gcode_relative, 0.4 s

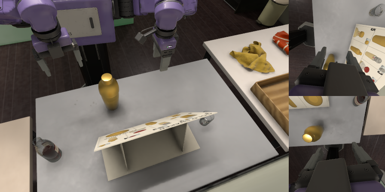R 474 -35 292, 0 0 -100, 24 -97 0, 94. L 473 302 257, 0 0 -100, 100 7 0, 66. Base. Camera 934 114 738, -54 16 -83, 22 97 4

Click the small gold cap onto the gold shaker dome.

M2
